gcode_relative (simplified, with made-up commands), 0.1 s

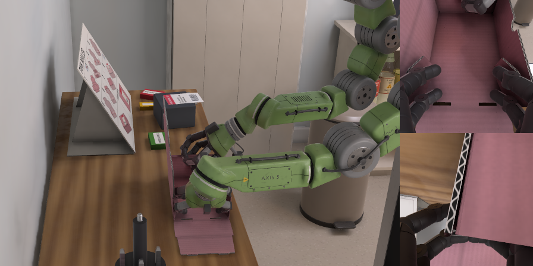R 541 -110 49, 79 -7 -60, -4 98 -17, 6, tips 18 -13 133, 18 9 127, -18 7 127, -18 -3 128. L 520 70 33, -3 -70 -71, -100 4 0, 67, tips 18 42 145, 18 -41 144, -18 -42 144, -18 42 145. Base. Camera 726 1344 866, -14 -88 -45, -99 14 3

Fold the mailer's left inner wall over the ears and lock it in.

T1 G91 G1 X0.0 Y0.0 Z0.0 A0.0 B0.0 C0.0 S0.0
T2 G91 G1 X-0.2 Y-0.3 Z0.0 A0.0 B0.0 C0.0 S69.2
